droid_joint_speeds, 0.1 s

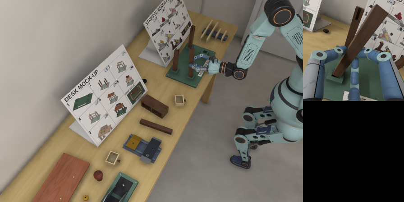R joints -28 30 135 22 -76 95, 508 186 107, 98 11 -17, 7 -98 -19, 19, tips 0 -23 147, 11 10 143, -10 10 144. Torso joints 226. Base. Camera 224 1213 1167, 28 -53 -80, -88 -47 1

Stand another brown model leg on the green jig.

[-0.10, 0.21, -0.03, 0.10, -0.40, -0.27, 0.97, 0.000, 0.000, 0.000, 0.000, 0.000, 0.000, 0.000, 0.000, 0.000, 0.000, 0.000, 0.000, 0.00]
